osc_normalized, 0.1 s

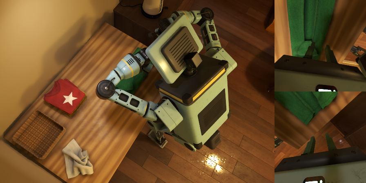R 462 -149 104, -1 -1 -100, 96 -26 0, 36. L 381 101 112, 0 0 -100, -97 -25 0, 35. Base. Camera 2 663 1412, 21 -32 -92, -68 -73 10

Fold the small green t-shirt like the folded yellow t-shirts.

[0.000, 0.000, 0.000, 0.000, 0.000, 0.000, 0.35, 0.000, 0.000, 0.000, 0.000, 0.000, 0.000, 0.36, -0.002, 0.013, -0.028]
